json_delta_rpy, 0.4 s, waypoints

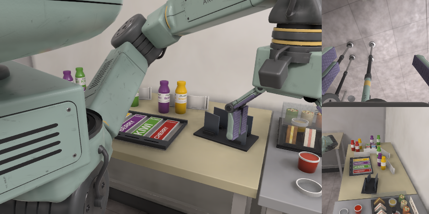R 474 -195 1056, 0 0 -100, 0 -100 0, 120. Base. Camera 117 -293 1241, 68 64 -34, 69 -73 1

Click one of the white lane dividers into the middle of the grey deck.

{"arm": {"position": {"x": 0.9, "y": 1.3, "z": -0.2}, "rotation": {"roll": -0.1, "pitch": 0.1, "yaw": 0.0}}, "base": {"forward": 37.3, "left": 44.5, "turn_left": 3.9}}
